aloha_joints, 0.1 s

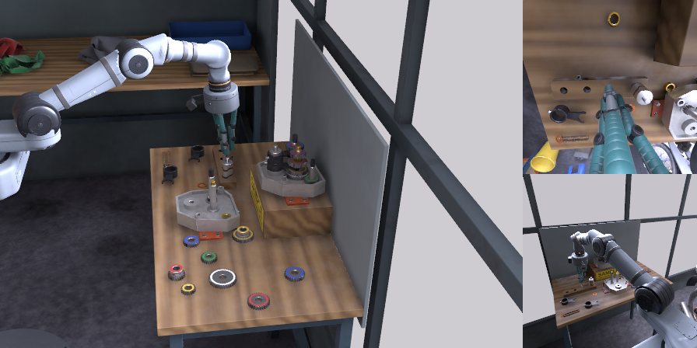R joints -2 -14 59 45 -24 83 -49, 725 153 89, 10 2 -99, 67 -74 5, 15. Torso joints 760. Base. Camera 519 -1633 1020, 15 86 -49, 99 -16 2
[-0.038, -0.249, 1.029, 0.784, -0.427, 1.453, -0.863, 0.11, 0.760, 0.000, 0.000, 0.000]

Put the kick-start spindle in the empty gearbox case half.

[-0.055, -0.228, 1.011, 0.750, -0.452, 1.518, -0.893, 0.07, 0.760, 0.000, 0.000, 0.000]
